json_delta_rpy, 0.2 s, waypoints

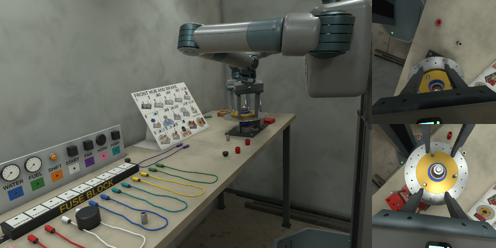R 445 -276 102, -12 25 -96, 91 43 0, 71. L 386 -147 104, 9 -20 -98, 91 42 0, 70. Base. Camera 130 1095 394, 42 -88 -24, -91 -41 -9

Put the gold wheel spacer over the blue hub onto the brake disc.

{"right": {"position": {"x": 1.7, "y": -7.6, "z": -2.1}, "rotation": {"roll": 0.6, "pitch": 0.5, "yaw": -0.5}}, "left": {"position": {"x": -2.9, "y": 4.0, "z": 0.1}, "rotation": {"roll": -0.7, "pitch": -0.1, "yaw": -0.4}}}
